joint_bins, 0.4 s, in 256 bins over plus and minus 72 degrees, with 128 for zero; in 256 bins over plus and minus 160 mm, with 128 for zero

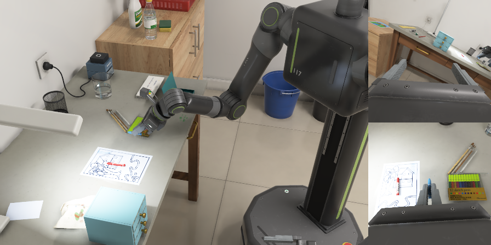R joints 24 5 96 -26 -89 -137, 614 -328 72, 50 -49 -72, -70 -71 0, 7. L joints -2 29 85 -59 39 -74, 543 308 37, 80 -60 -7, -54 -77 35, 110. Torso joints 656. Camera 1029 705 926, -41 -69 -60, -86 51 -1

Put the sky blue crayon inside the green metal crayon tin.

107 139 157 139 120 126 1 128 128 128 128 128 128 255 128
